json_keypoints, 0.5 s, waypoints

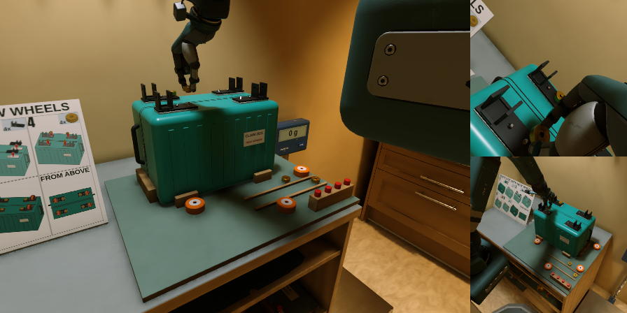R 614 3 299, 0 -2 -100, 100 0 0, 10, tips 15 29 124, 15 62 125, 6 45 63. Base. Camera 57 334 399, 69 -60 -41, -65 -76 1
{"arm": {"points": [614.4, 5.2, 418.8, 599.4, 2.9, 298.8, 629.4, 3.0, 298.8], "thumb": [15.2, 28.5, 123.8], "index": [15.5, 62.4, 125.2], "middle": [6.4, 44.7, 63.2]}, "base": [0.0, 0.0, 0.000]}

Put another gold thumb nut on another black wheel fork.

{"arm": {"points": [615.4, 4.1, 397.4, 604.9, 2.3, 277.4, 624.9, 2.4, 277.3], "thumb": [16.9, 41.4, 120.2], "index": [17.7, 50.6, 121.6], "middle": [6.4, 44.8, 63.1]}}
